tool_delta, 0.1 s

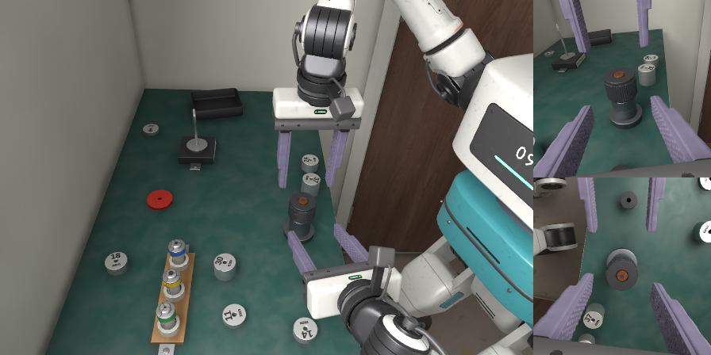R 89 483 529, 0 100 0, -100 0 -8, 72. L 107 547 452, -22 34 91, 97 0 24, 72. Base. Camera 1428, 3 67 74, 100 -4 0

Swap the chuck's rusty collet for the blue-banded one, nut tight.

R500500511500500500496 L495501515500500500494 B500500500
